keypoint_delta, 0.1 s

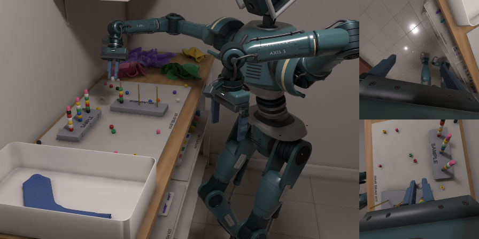R -280 612 1593, -6 86 -50, -100 -1 10, 16. L 139 528 983, 0 100 0, -51 0 86, 110. Base. Camera 805, 0 46 89, 100 -1 0

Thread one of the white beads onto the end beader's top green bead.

R500499499492501501509501500 L501500499 B486485455
